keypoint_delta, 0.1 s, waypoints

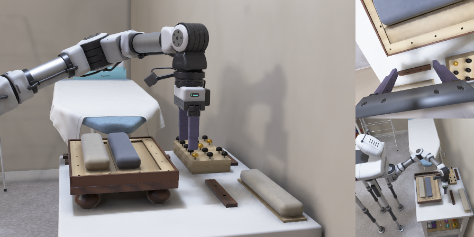R 29 258 1014, 1 100 -4, -19 4 98, 91. Base. Camera 384, 0 20 98, 100 -2 0

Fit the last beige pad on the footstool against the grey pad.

R527513505537498511471500486 B500500500
